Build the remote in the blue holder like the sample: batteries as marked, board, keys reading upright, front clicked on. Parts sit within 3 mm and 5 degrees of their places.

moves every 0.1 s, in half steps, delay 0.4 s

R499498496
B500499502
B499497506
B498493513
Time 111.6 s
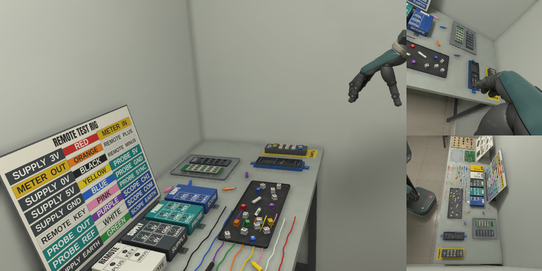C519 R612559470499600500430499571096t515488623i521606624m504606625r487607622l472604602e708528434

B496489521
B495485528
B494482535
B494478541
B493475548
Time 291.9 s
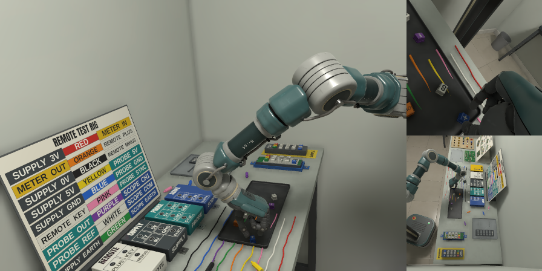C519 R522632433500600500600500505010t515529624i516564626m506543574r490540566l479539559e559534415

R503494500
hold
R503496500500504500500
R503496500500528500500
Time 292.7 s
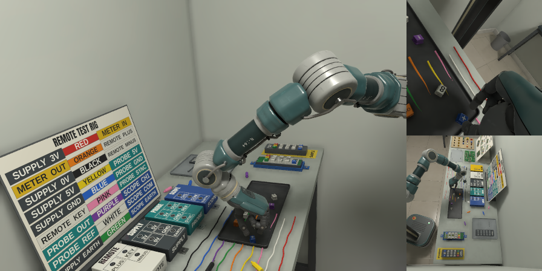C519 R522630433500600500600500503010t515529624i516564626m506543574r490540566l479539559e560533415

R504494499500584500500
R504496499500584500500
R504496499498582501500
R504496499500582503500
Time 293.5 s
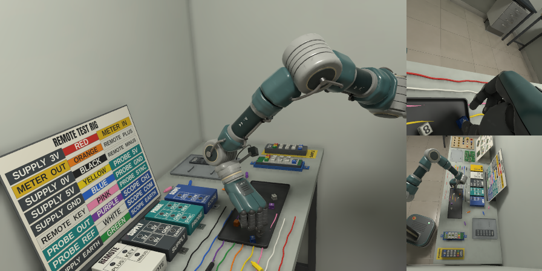C519 R522629433500600500550500414010t515529624i516564626m506543574r490540566l479539559e556525425

R504496499501582502500
R504496499501582502500
R503496498500582503500
R505496496498582501500
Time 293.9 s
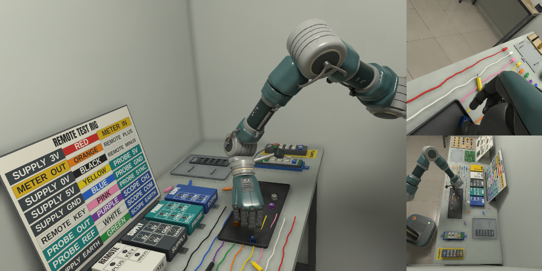C519 R523628433500600500495500400010t515529624i516564626m506543574r490540566l479539559e559518427

R505496496498584501500e540486466
R505496496501584502500
R504498499501582502500e551494454
R503498498501582502500e542490472
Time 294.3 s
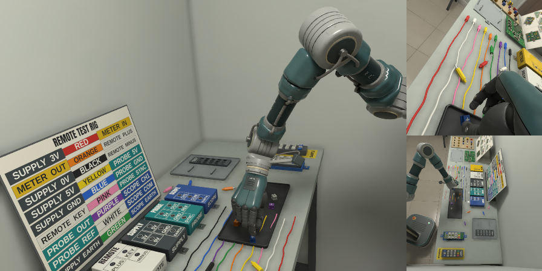C519 R523628433500600500442500419010t515529624i516564626m506543574r490540566l479539559e565512424

R502500499500578503500e537492476
R503502500500554500500
R503502500500526500500
R500502500
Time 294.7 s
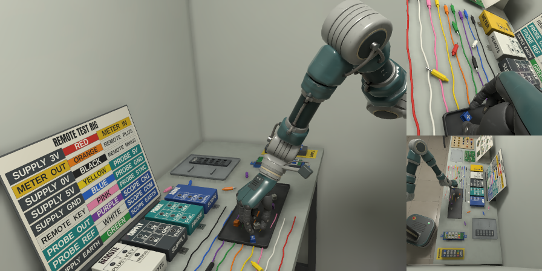C519 R524628432500600500407500464010t515529624i516564626m506543574r490540566l479539559e574510416

Re502510489
hold
hold
R503500500
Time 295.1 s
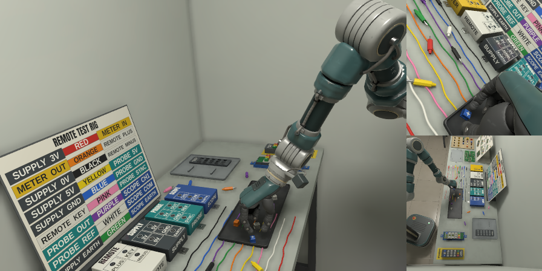C519 R524628432500600500400500495010t515529624i516564626m506543574r490540566l479539559e580509412

R503500500
hold
hold
R492508506
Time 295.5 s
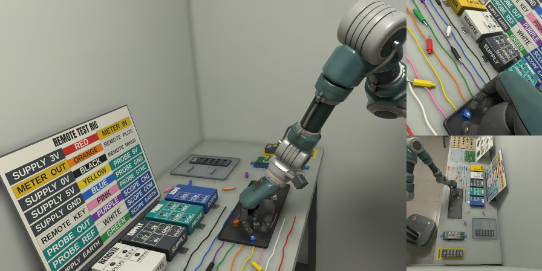C519 R524629432500600500400500495010t515529624i516564626m506543574r490540566l479539559e580510411

R483518510e468518511
R484524512500498500500e469524505
R494522505
R503518500
R503514498
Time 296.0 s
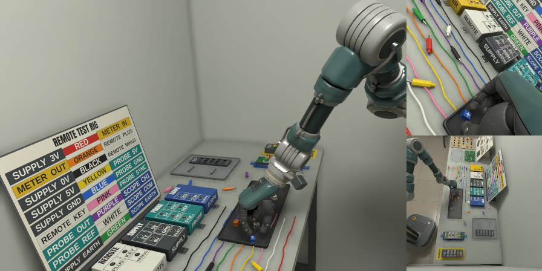C519 R523630433500600500400500495010t515529624i516564626m506543574r490540566l479539559e579511411

R503508500
hold
hold
hold
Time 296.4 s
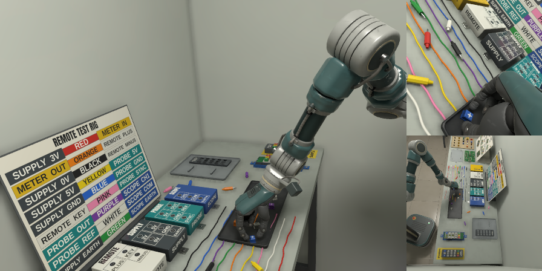C519 R521634434500600500400500494010t515529624i516564626m506543574r490540566l479539559e575515410

hold
Rt500505500i500495500
hold
Ri500494500
Rt500504500i501494500
Rt500504500i501494500
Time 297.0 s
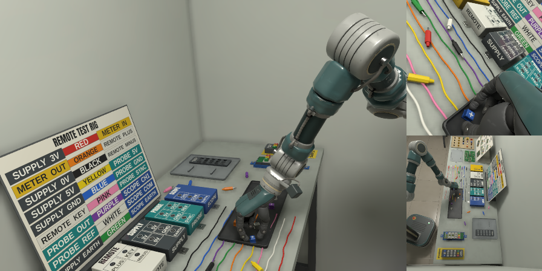C519 R521635434500600500400500494010t515529624i516564626m506543574r490540566l479539559e575517410

Rt500502499i500496499
Rt501507498i501492497m500500498r500500499l500500499
Rt501512496i502488495m500500497r500500497l500500497
R503494500t501513495i502488495m500500497
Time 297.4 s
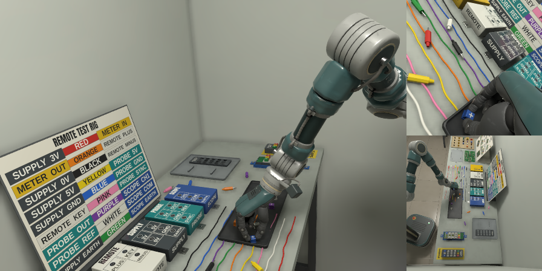C519 R521635434500600500400500494002t515533625i516558626m506543574r490540566l479539559e575517410

R503484500t501515495i502487495m500500497r500500497l501500497
R504476505m500500497r500500497l501501498e503476515
R508470511t501513496m500500497l501501498e502468523
R512480521t502513496m500500497r500500497l500500498e497478520
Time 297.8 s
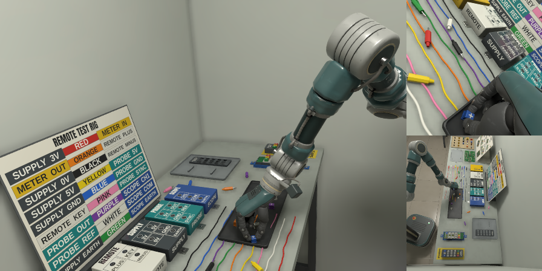C519 R521635434500600500400500494001t515534624i516556625m506543572r490540564l479539557e575517410

R515496528e492502506
R512514523m500500497r500501497l500500498
R508522511
R504520502m500500497r500501498l500501498
